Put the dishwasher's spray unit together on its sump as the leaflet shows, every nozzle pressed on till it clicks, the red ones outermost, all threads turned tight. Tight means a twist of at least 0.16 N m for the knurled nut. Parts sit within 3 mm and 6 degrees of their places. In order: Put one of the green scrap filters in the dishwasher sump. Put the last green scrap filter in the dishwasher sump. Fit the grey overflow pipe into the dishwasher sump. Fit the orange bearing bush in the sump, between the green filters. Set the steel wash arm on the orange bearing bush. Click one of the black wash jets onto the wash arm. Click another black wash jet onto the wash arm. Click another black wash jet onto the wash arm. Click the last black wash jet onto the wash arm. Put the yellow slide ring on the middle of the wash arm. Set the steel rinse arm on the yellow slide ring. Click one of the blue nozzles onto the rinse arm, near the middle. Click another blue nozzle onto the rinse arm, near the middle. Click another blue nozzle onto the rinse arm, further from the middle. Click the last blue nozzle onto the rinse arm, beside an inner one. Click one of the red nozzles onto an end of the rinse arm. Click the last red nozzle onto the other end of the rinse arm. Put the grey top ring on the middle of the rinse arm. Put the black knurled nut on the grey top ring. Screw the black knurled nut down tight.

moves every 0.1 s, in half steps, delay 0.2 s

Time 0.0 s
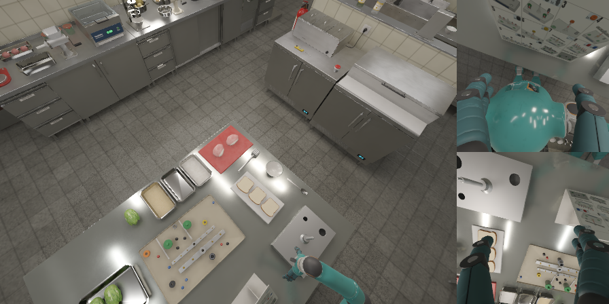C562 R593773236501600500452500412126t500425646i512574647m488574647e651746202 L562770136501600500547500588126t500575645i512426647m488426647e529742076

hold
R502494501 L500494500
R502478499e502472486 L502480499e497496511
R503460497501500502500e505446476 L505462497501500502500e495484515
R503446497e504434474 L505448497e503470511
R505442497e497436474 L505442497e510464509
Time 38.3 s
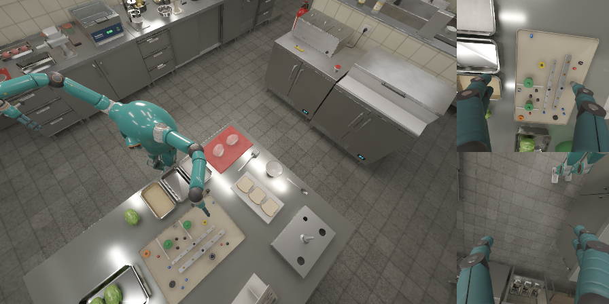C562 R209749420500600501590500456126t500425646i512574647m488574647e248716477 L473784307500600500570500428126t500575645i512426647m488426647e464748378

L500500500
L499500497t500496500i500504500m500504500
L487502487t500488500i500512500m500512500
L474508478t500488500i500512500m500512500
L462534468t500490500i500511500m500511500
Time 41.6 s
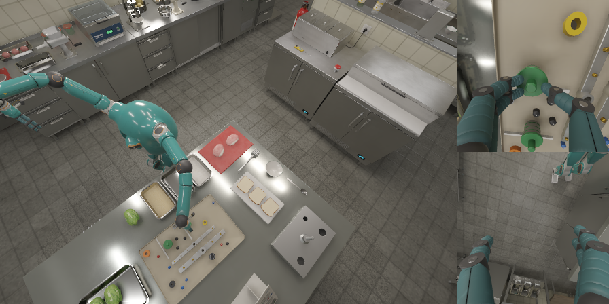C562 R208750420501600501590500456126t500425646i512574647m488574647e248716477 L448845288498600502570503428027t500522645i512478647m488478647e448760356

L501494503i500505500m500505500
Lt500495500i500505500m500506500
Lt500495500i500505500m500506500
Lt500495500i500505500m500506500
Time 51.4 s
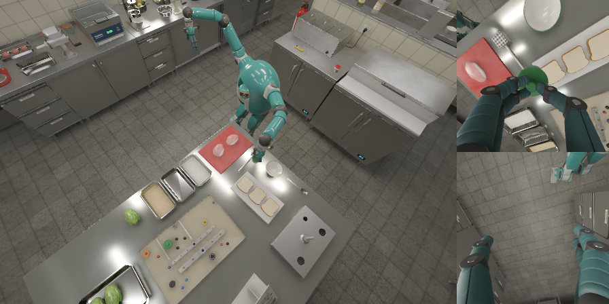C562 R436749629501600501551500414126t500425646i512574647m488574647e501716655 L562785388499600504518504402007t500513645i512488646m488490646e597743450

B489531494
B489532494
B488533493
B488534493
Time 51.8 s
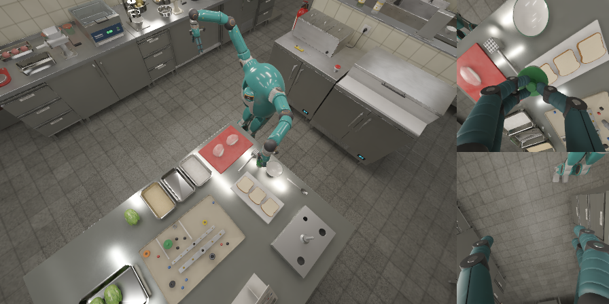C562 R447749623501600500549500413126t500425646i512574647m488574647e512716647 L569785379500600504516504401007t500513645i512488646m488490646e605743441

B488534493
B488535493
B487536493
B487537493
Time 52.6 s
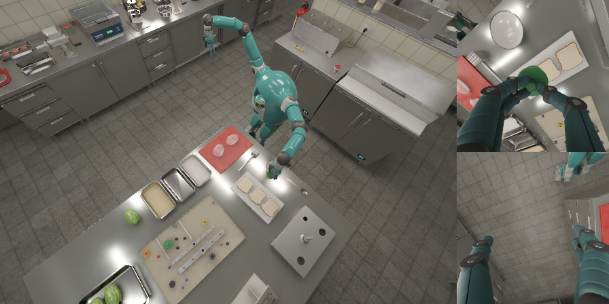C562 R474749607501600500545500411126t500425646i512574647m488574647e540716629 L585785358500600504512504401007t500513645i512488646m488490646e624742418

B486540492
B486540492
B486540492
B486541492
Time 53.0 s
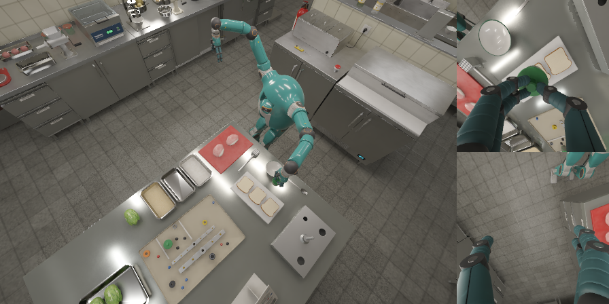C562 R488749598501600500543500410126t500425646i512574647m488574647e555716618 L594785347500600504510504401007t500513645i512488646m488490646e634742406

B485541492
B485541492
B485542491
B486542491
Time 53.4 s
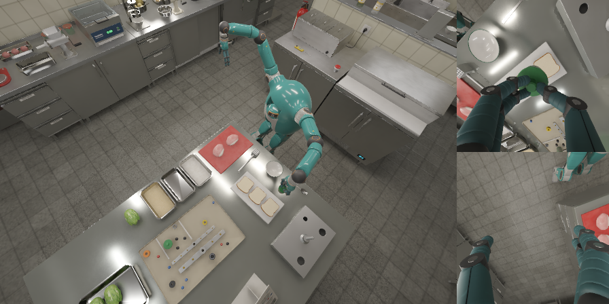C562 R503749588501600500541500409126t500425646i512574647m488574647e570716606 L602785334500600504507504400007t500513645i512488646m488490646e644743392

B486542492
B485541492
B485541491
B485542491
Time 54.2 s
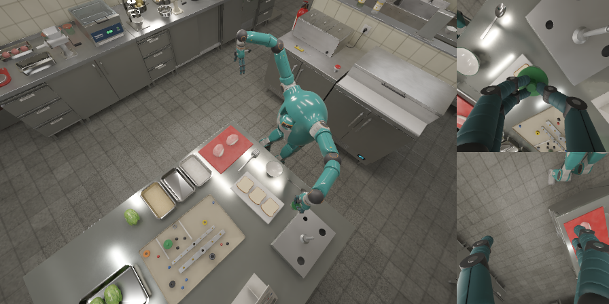C562 R532749567501600500536500407126t500425646i512574647m488574647e600716581 L619785308500600504502504400007t500513645i512488646m488490646e663742364

B486540492
B486540492
B486539492
B486539492
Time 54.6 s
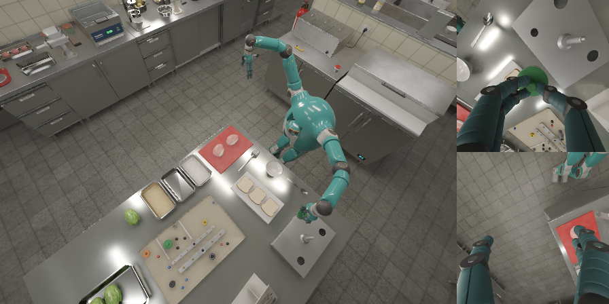C562 R546749556501600500534500406126t500425646i512574647m488574647e615716569 L626785295500600504500504400007t500513645i512488646m488490646e672742349

B486538492
B486538492
B487537492
B487537493
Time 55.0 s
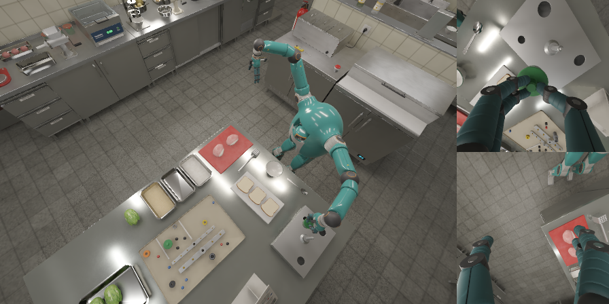C562 R558749546501600500532500405126t500425646i512574647m488574647e628716556 L632785284500600504498504400007t500513645i512488646m488490646e680743336

B488536493
B488535493
B488534493
B488533493
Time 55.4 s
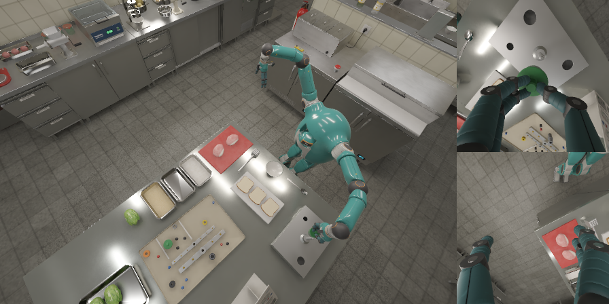C562 R571749534501600500529500404126t500425646i512574647m488574647e640716544 L639785270500600504495504400007t500513645i512488646m488490646e687743322

B489532493
B489531494
B489530494
B489529494
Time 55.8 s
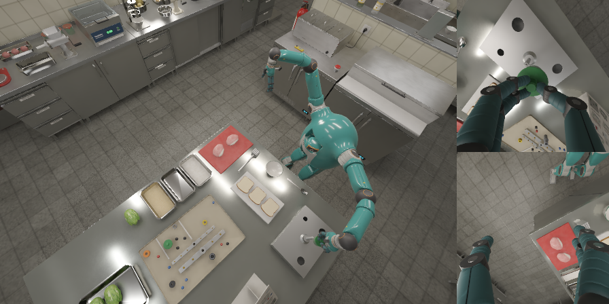C562 R582749524501600500527500404126t500425646i512574647m488574647e651716533 L644785259500600504493504400007t500513645i512488646m488490646e694742310

B490529494
B491528495
Li500510496 B491526495
B491525495
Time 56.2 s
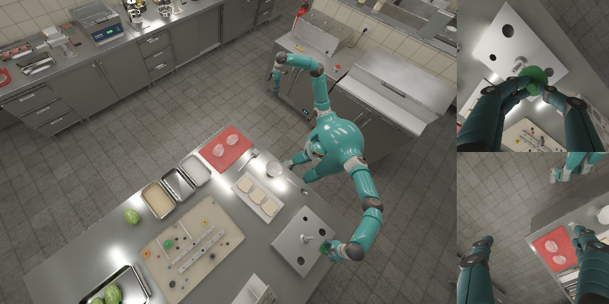C562 R592749516501600500526500403126t500425646i512574647m488574647e661716523 L649785249500600504491504400007t500513645i512488646m488490646e699743299

B491523495
B492522495
B493521496
B493520496
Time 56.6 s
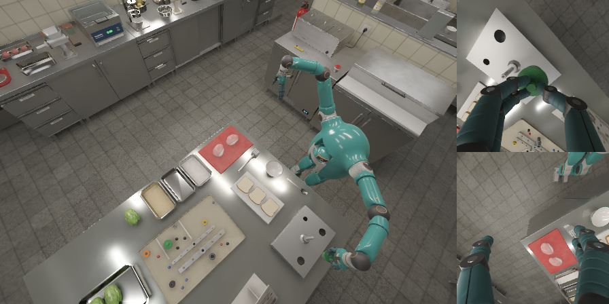C562 R600749508501600500524500403126t500425646i512574647m488574647e669716514 L653785240500600504490504401007t500513645i512488646m488490646e704743290

B493519496
B494518496
B494516497
B495514497
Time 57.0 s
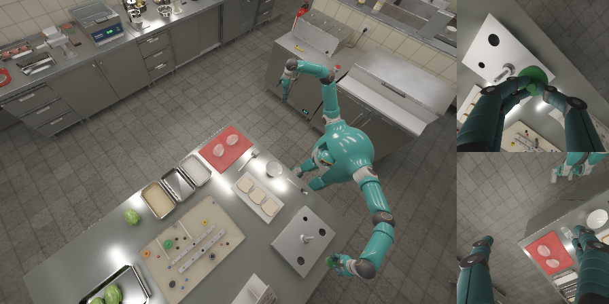C562 R605749502501600500523500403126t500425646i512574647m488574647e675716507 L655785234501600504489504401007t500513645i512488646m488490646e707743283

B495513498
B496512498
B496511498
B497509498
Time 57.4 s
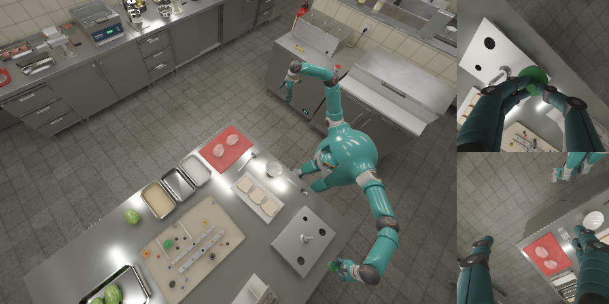C562 R610749497501600500522500402126t500425646i512574647m488574647e680716502 L658785228501600504488504401007t500513645i512488646m488490646e710743277

B497507498
B498506499
B499505499
B499503499
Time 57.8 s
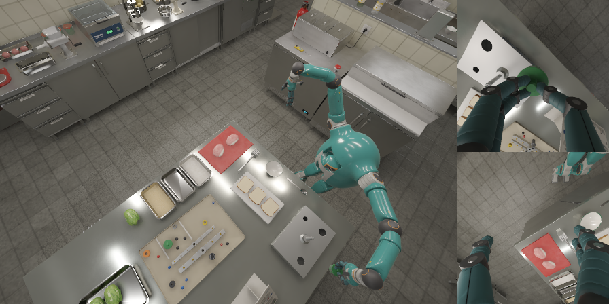C562 R613749494501600500522500402126t500425646i512574647m488574647e683716498 L659785225500600504487504401007t500513645i512488646m488490646e711743274

hold
hold
hold
hold
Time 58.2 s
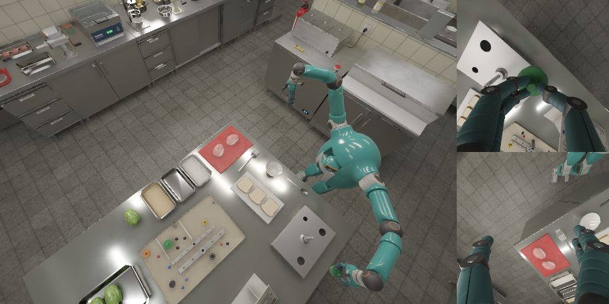C562 R614749493501600500521500402126t500425646i512574647m488574647e684716497 L659785224501600504487504401007t500513645i512488646m488490646e712743272

hold
L489496509
L476496522
L465522534501500497500
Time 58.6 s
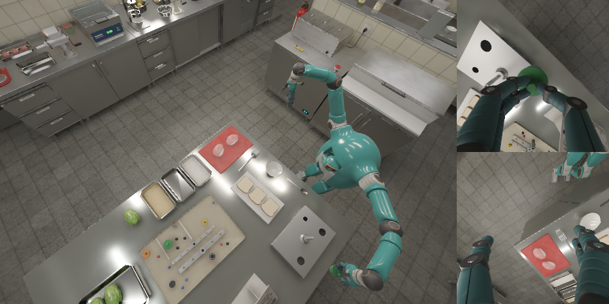C562 R614749493501600500521500402126t500425646i512574647m488574647e684716497 L659785224501600504487504401007t500513645i512488646m488490646e712743272

L458554541
L457574540502500499500
L462580536502500499500
L464582537
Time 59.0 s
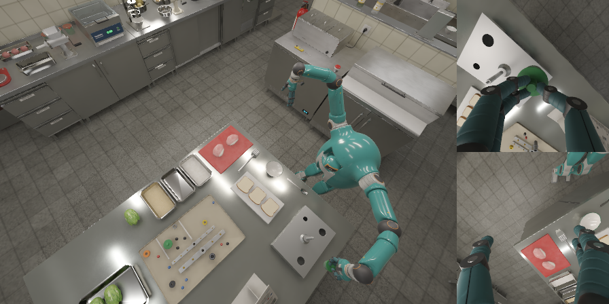C562 R614749493501600500521500402126t500425646i512574647m488574647e684716497 L654788230502600504487504401007t500513645i512488646m488490646e710743273

L466584536502500499500
L470584531503500498500
L476584525
L485568517
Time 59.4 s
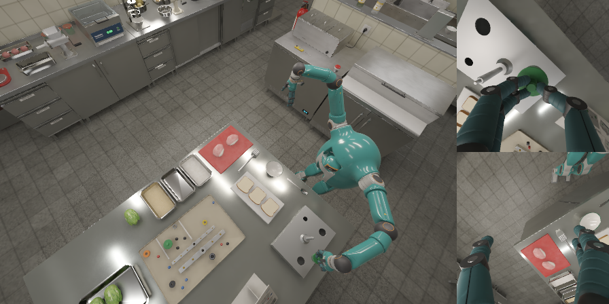C562 R614749493501600500521500402126t500425646i512574647m488574647e684716497 L645808239503600505487505401007t500513645i512488646m488490646e708748272

L492548510500500500500e488510500
L496526505
hold
hold
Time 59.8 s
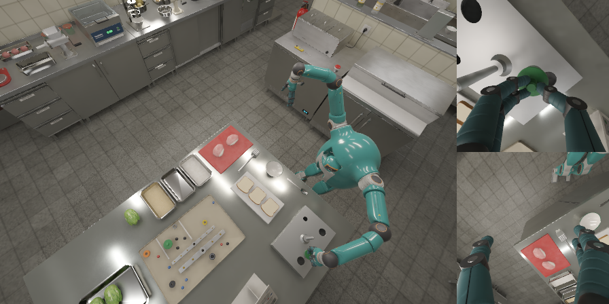C562 R614749493501600500521500402126t500425646i512574647m488574647e684716497 L641823243505600506487507401007t500513645i512488646m488490646e705752271

hold
L487504480
L474508462503500501500
L470512457
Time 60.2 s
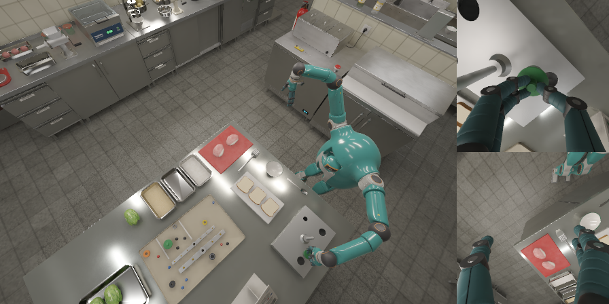C562 R614749493501600500521500402126t500425646i512574647m488574647e684716497 L641824242504600506487506401007t500513645i512488646m488490646e704752271

L472512461503500501500
L483518473
L494526490
L499524498
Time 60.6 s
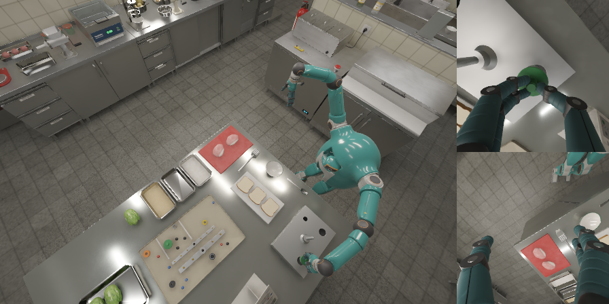C562 R614749493501600500521500402126t500425646i512574647m488574647e684716497 L634826234504600508487508401007t500513645i512488646m488490646e691761276

L500516500
L499510498
L500508500
L500510500
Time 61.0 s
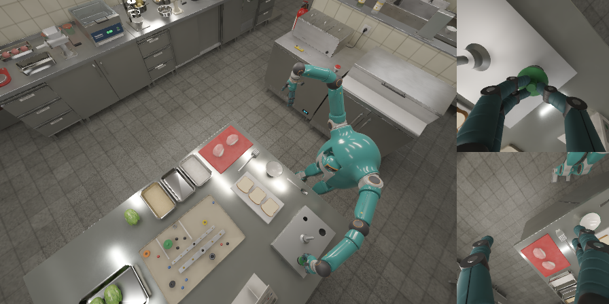C562 R614749493501600500521500402126t500425646i512574647m488574647e684716497 L634831233504600507487508401007t500513645i512488646m488490646e689766277

L500510500
L500508500
hold
hold
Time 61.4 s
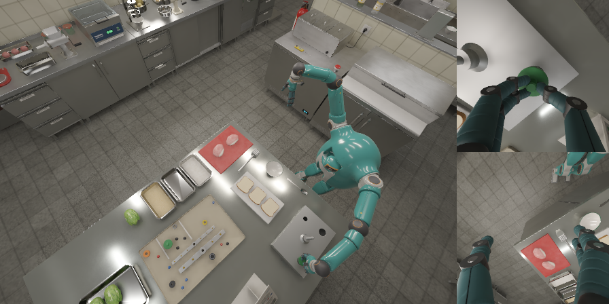C562 R614749493501600500521500402126t500425646i512574647m488574647e684716497 L634833233504600507487508401007t500513645i512488646m488490646e689767277

L500510500
L500524500
L500530500
L500528500
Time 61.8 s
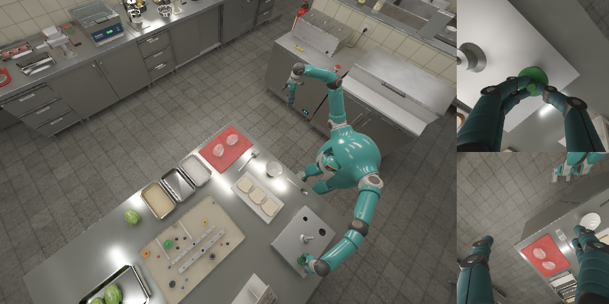C562 R614749493501600500521500402126t500425646i512574647m488574647e684716497 L634834233504600507487508401007t500513645i512488646m488490646e689767277

L500524500
L500516500
L501508502
hold
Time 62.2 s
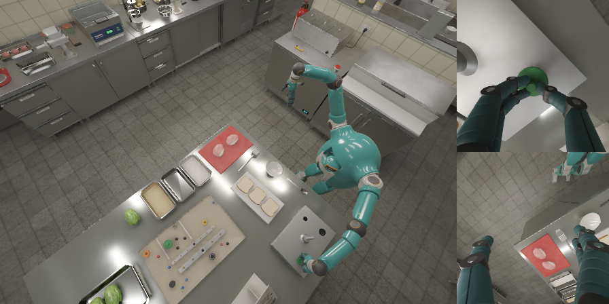C562 R614749493501600500521500402126t500425646i512574647m488574647e684716497 L634840233504600507487508401007t500513645i512488646m488490646e688771277

hold
Lt500493498i500508497m500505499
Lt500498499i500503499m500502499
Lt500501500i500499500m500499500
Lt500502500i500498500m500498500
Lt500503500i500496500m500496500
Lt500504500i500495500m500495500
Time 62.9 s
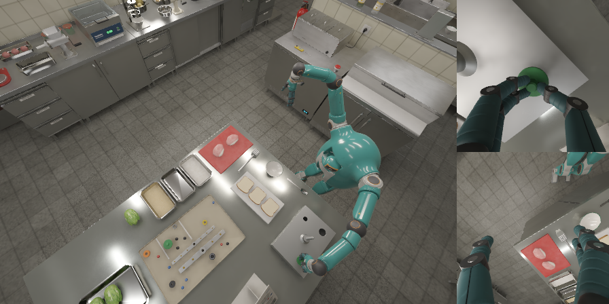C562 R614749493501600500521500402126t500425646i512574647m488574647e684716497 L634841233504600507487508401010t500515645i512487647m488489646e688771277

Lt500509500i500492500m500489500
Lt500510500m500492500
Lt500510501i500496500
Lt500508501
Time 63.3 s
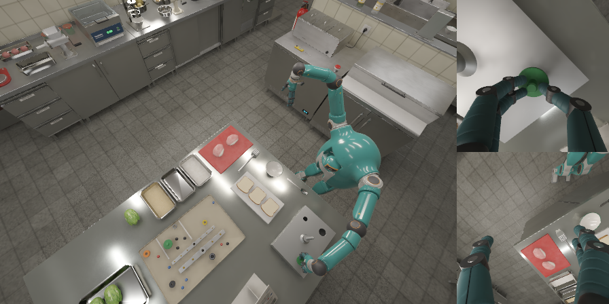C562 R614749493501600500521500402126t500425646i512574647m488574647e684716497 L634841233504600507487508401018t500518645i512482647m488484647e688771277

hold
Lt500500501
Lt500496500
Lt500495500
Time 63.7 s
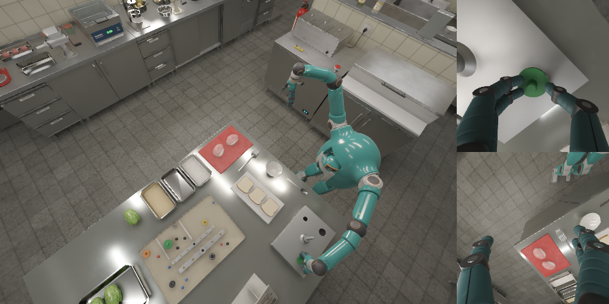C562 R614749493501600500521500402126t500425646i512574647m488574647e684716497 L634841233504600507487508401033t500528645i512478647m488478647e688771277

L500500500t500496500
Lt500497500
L500492500
L500480500t500497499
